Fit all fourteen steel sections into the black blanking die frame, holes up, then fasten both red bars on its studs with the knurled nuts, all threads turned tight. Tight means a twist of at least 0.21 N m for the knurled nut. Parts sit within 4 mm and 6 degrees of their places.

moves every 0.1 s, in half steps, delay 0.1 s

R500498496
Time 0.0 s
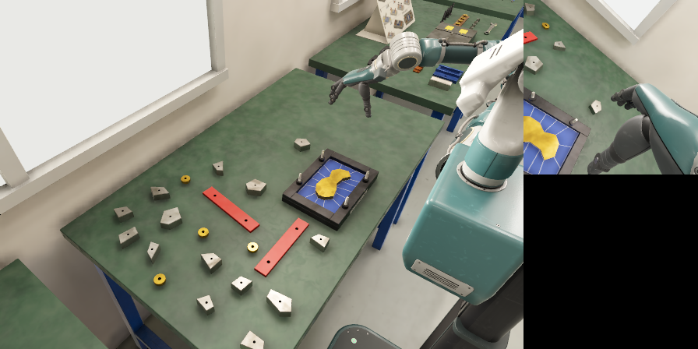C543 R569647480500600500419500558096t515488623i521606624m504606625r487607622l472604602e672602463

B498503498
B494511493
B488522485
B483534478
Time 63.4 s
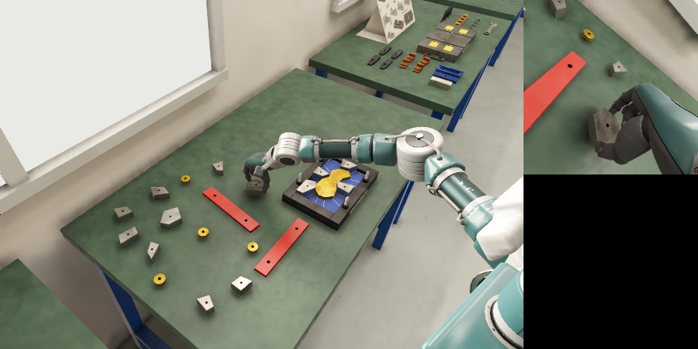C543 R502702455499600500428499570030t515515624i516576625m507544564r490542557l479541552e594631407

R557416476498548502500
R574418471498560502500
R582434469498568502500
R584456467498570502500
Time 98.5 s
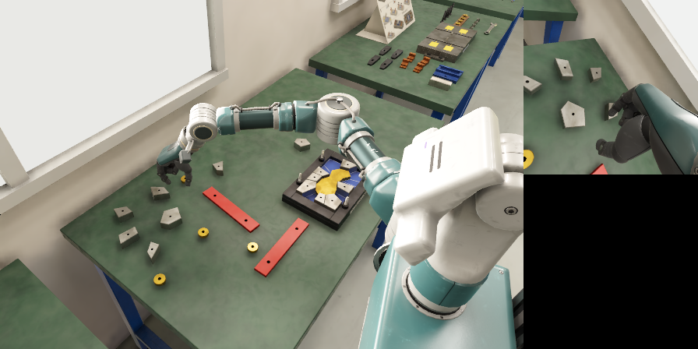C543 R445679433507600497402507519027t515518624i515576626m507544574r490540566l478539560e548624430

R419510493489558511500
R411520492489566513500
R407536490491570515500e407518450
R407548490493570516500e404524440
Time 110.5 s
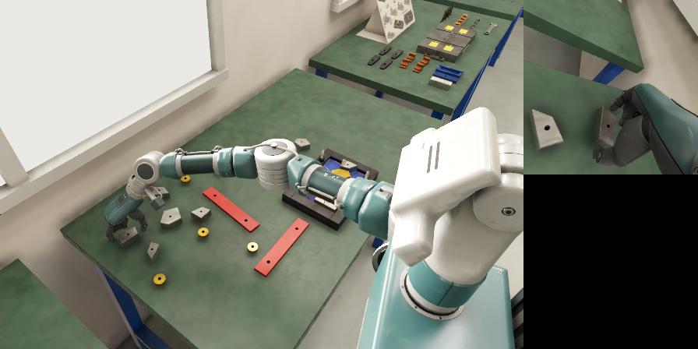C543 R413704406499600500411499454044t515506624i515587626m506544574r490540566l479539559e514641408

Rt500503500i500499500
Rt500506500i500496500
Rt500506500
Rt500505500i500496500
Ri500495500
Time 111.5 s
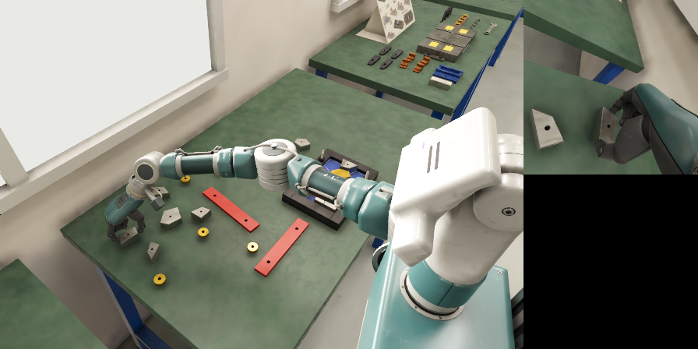C543 R413704406499600500411499453031t514516624i515580626m506544574r490540566l479539559e514641408

Rt501510499i501486498m500500498r500501498l500501498
Rt502518497i502478496m500500497r500500497l501500497
Rt502521496i502477495m500500497r500500497l501500497
Rt501523495i502477495m500500497r500500497l501500498
Rt502523495m500500497r500500497l500500498
Rm500500497r500500497l500500498
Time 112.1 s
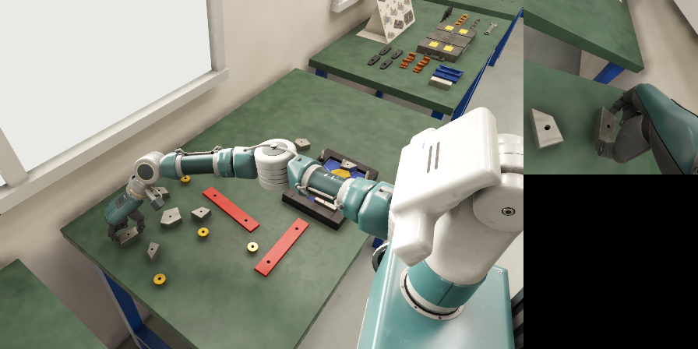C543 R413704406499600500412499453028t515517624i515577625m506544570r490540563l479539556e514641408

Rm500500497r500500497l500501498
hold
R506488498m500500497r500501497l500501498e498490502
R510476499500502500500
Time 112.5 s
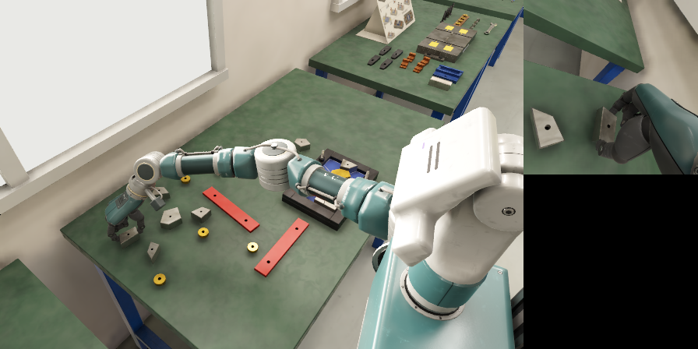C543 R413704406499600500412499453028t515517624i514577625m506544567r490540559l479540554e514641408

R526454506500506502500t501522495m500501497l500501498
R549434513500510502500r500501499
R577430521500516502500
R596440526498520500500e596456568
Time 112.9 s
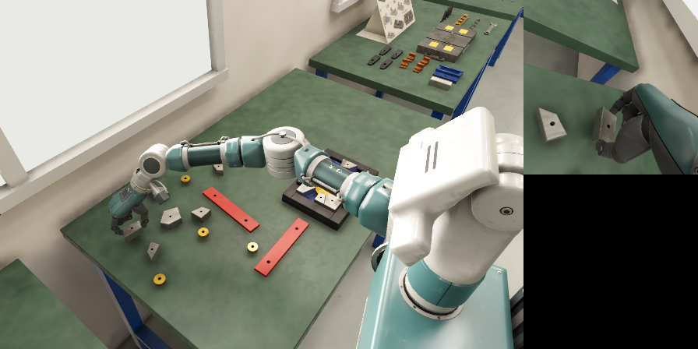C543 R418697408498600501410499457028t515517624i514577625m506545563r490541557l478541551e521635415

R604462529498522500500r499501499e606462559
R604480529498522500500e603474548
R604494527498522500500e603486538
R604496529498522500500e604488529
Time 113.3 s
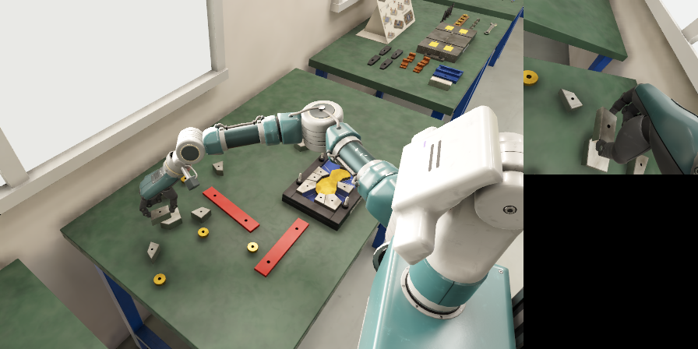C543 R439688414497600500404498471028t515517624i514577625m506545563r490542556l478541551e543627428

R606496529500522500500
R606498529500522500500
R606496529500522500500
R606498529500522500500
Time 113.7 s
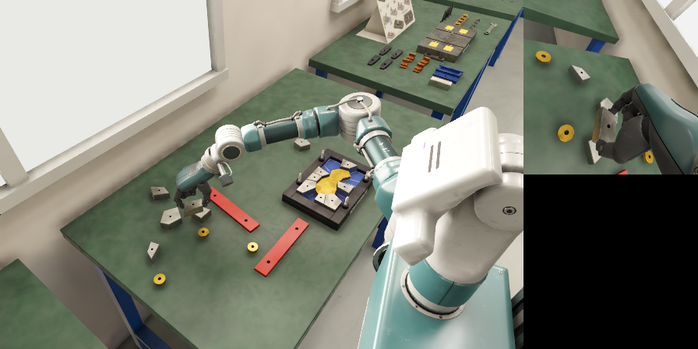C543 R461688421496600500401497487028t515517624i514577625m506545563r490542556l478541551e566625433

R604498529500522500500
R604498529500522500500
R604496529500522500500
R606496529500522500500
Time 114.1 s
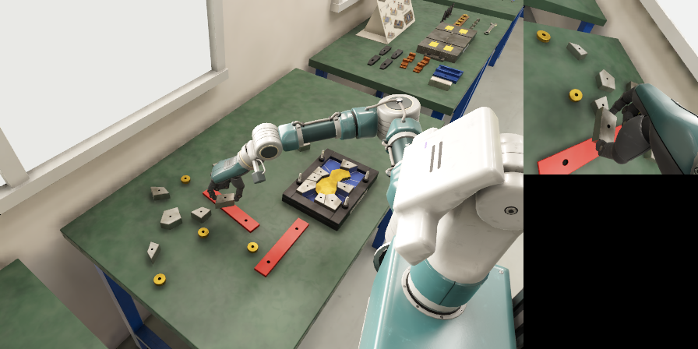C543 R482688428496600501400496503028t515517624i514577625m506545563r490542556l478541551e589625432

R606498527500522500500
R604498527500522500500
R604498529500522500500e595500448
R604496529500522502500e593502442
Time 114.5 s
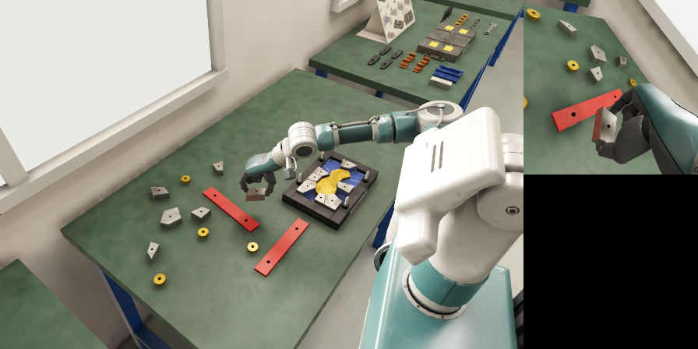C543 R504688434495600501402495519028t515517624i514577625m506545563r490542556l478541551e611625425

R604496529500522502500e586502436
R604496529500522500500e582498435
R606498529500522500500e576498431
R606500529500522500500e568494432
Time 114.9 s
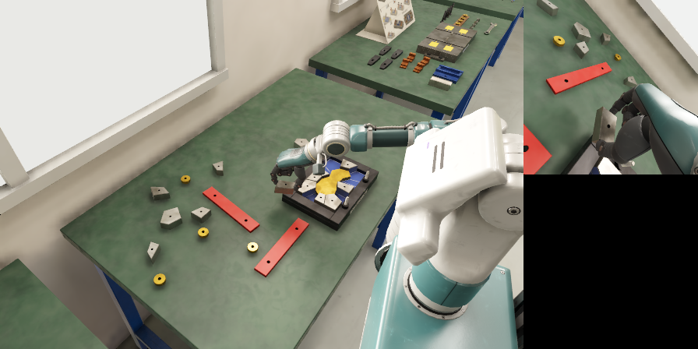C543 R526688441494600502406494534028t515517624i514577625m506545563r490542556l478541551e629625412

R604498529500522500500e560494432
R604496529500522500500e554498430
R604498529500522500500
R604498529500522500500
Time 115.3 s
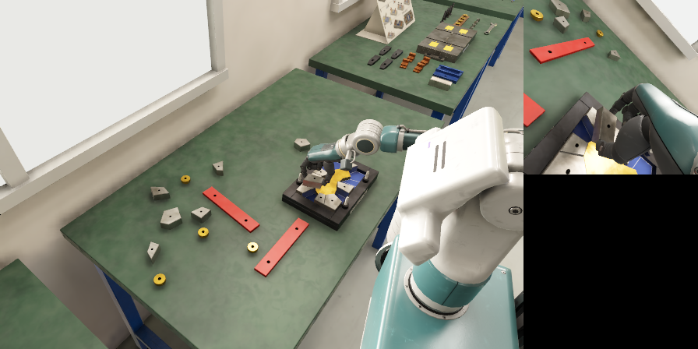C543 R547688448494600503413493549028t515517624i514577625m506545563r490542556l478541551e642624397

R596500528500520500500
R588502525500518500500
R565506518500514500500t500522495r500501499e516506467
R543506511502510500500e509512481
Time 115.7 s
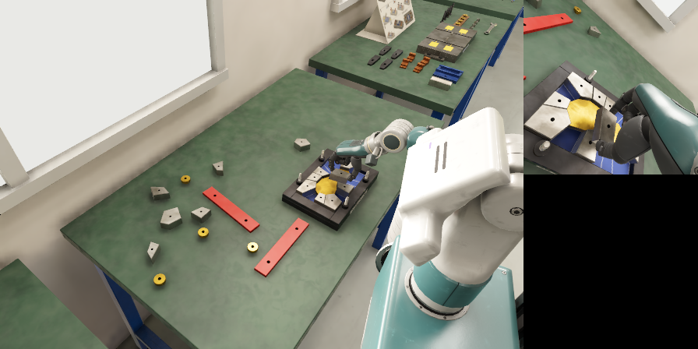C543 R568689454494600504421493561029t515517624i514577625m506545563r490542556l478541551e650622385

R518504505
hold
hold
hold
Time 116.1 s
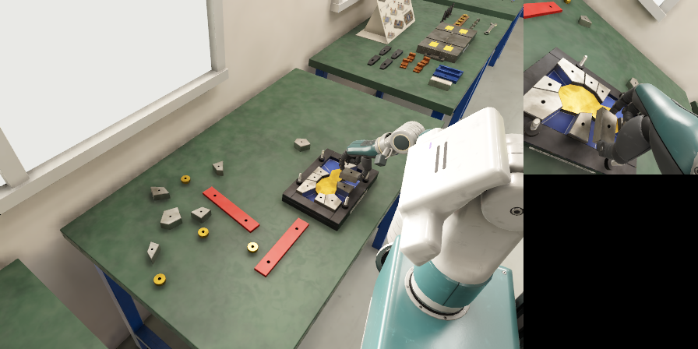C543 R574690456494600505424492564028t514517624i514577625m506545563r490543556l478541551e651624381

hold
hold
R496498498
R494498498
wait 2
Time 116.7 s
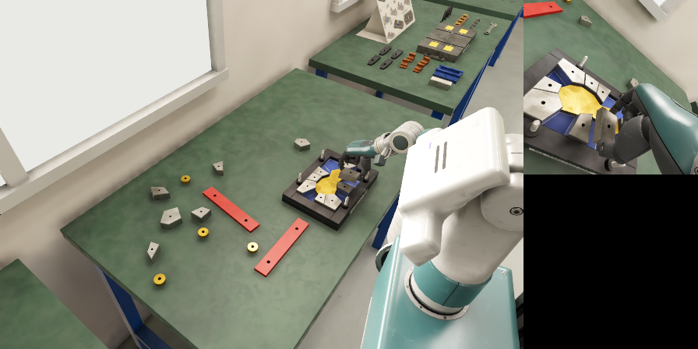C543 R573690456494600505424492564028t514517624i514577625m506545563r490543556l478541551e651624382

R498498498500502500500
hold
R500502500
R500508502498502500500
R500514500498504500500
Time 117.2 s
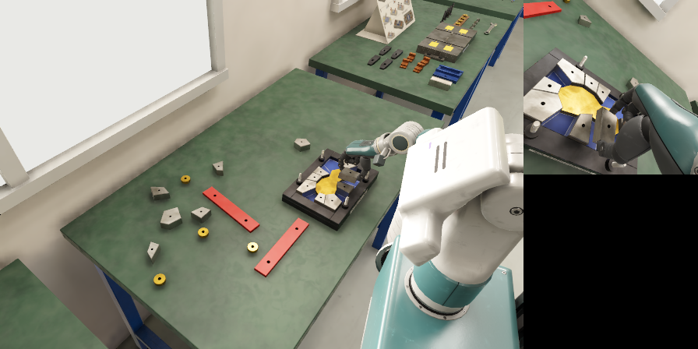C543 R574690456494600504424492565028t514517624i514577625m506545563r490543556l478541551e651624382

R498516498
R496514496
R494512496
R496510496
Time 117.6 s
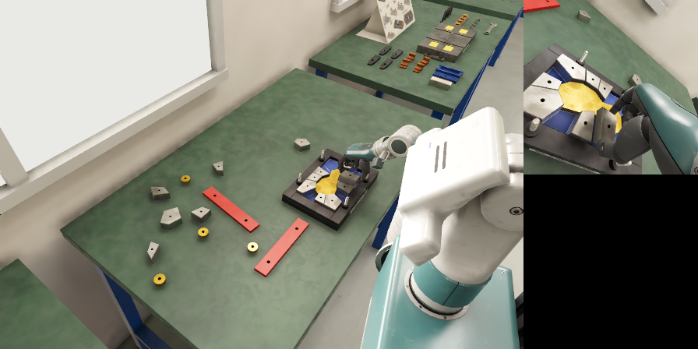C543 R574694456494600504425493566028t514517624i514577625m506545563r490543556l478541551e650624383

R498508498
R500504496
R502500494
R504500494
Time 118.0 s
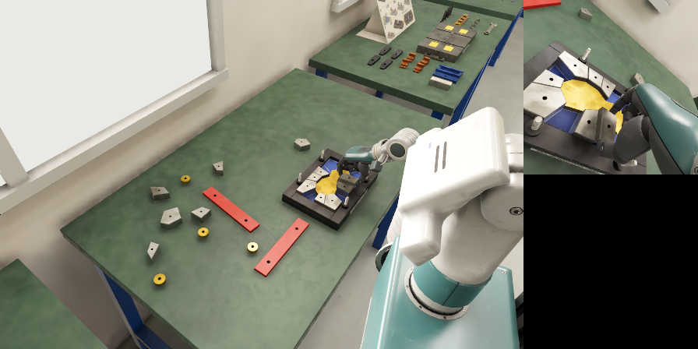C543 R573696456494600504425493566028t514517624i514577625m506545563r490543556l478541551e650624383

R500502496
R498506498
R498508498t503522495
R498508498
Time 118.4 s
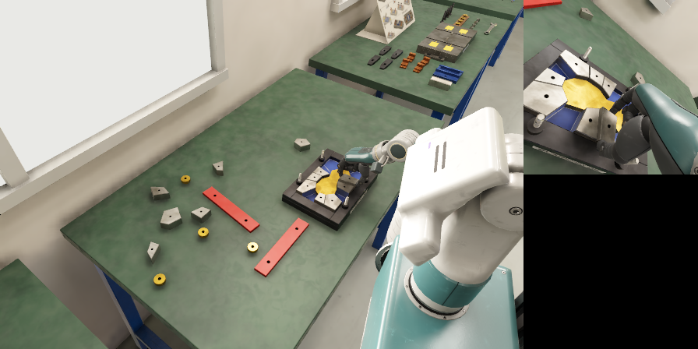C543 R574697456494600504425493566028t513518624i514577625m506545563r490543556l478541551e650625383

R498508498t502519496i503480496
Rt501508499i501492499
Rt499500500i499500500
Rt500499500i500501500
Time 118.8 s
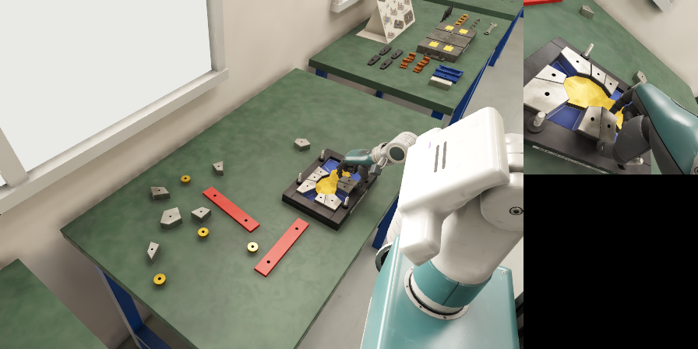C543 R574699456494600504425493566029t514517624i515578625m506545563r490543556l478541551e650625384

Rt500498500i500501500
Rt500498500i500501500
Rt500495500i500503500m500500501r500500501
Rt501495500i501505500m500499505r500499502l501498503
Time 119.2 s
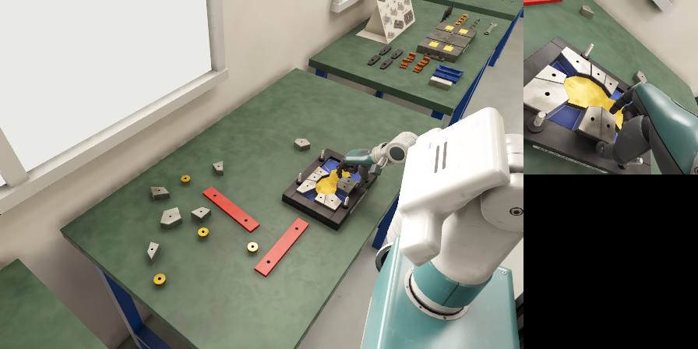C543 R574699456494600504425493566032t514515624i514581625m506545563r490543556l478541551e650625383

Rt501496500i501503500m500500506r500498506l500498505
Rt501498500i500501500m500500506r500499504
Ri500499500m500500506
Rm500499505r500498503l501500502
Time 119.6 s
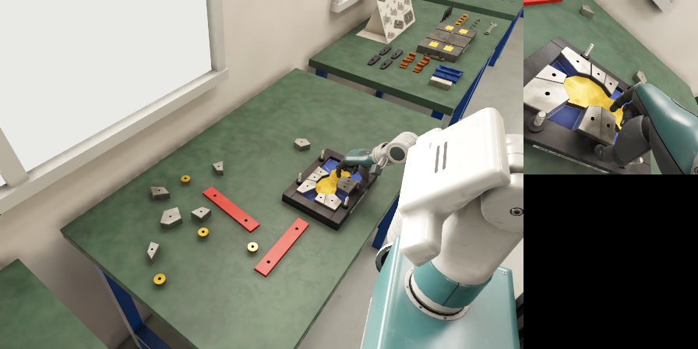C543 R574699456494600504425493566039t514510624i515584625m506544569r490541561l478539555e650625383

Rr500498504
Rl501500502
Rr500500502l500500502
Rt500498500i500502500r500501501
